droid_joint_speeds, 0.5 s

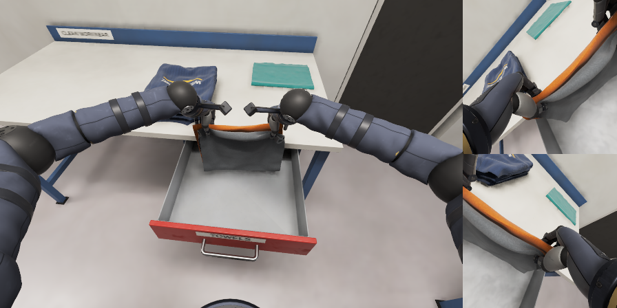R joints 74 27 -81 88 43 -70 60, 646 -75 881, 3 0 -100, 100 9 3, 11, tips 16 39 123, 20 65 125, 4 66 125, -13 62 123, -27 63 109. L joints 75 36 -81 90 48 -63 50, 649 134 882, 3 0 -100, -99 17 -3, 8, tips 15 -33 125, 19 -56 126, 3 -55 127, -12 -48 122, -27 -49 110. Torso joints 650. Base. Head 6 49. Camera 128 8 1359, 66 7 -75, 10 -100 0

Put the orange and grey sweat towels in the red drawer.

[-0.11, 0.02, -0.11, 0.02, -0.16, 0.12, 0.14, 1.00, 0.000, 0.000, 0.000, 0.000, 0.000, 0.000, 0.000, 0.000, 0.000, 0.000, 0.000, 0.000, 0.000, 0.000, 0.000, -0.15, 0.01, -0.05, 0.02, -0.19, 0.11, 0.11, 1.00, 0.000, 0.000, 0.000, 0.000, 0.000, 0.000, 0.000, 0.000, 0.000, 0.000, 0.000, 0.000, 0.000, 0.000, 0.000, -0.001, 0.000, 0.000, 0.000, 0.00, 0.00]
